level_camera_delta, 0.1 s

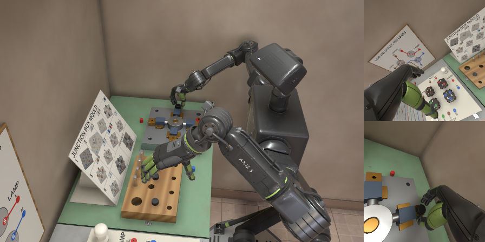R 14 1080 1452, -1 100 0, -69 0 73, 35, tips 15 22 124, 23 72 125, 7 72 125, -10 40 66, -21 39 59. L -12 702 634, 0 100 0, 100 0 -10, 96, tips 15 12 123, 21 -106 124, 4 -106 125, -13 -107 122, -28 -104 102. Base. Camera 1173, 2 63 77, 100 -3 0

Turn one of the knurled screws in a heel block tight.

R500500500500500500493t500505500i500495500m500495500r500500500l500500500 L500500500500500500500 B500500500
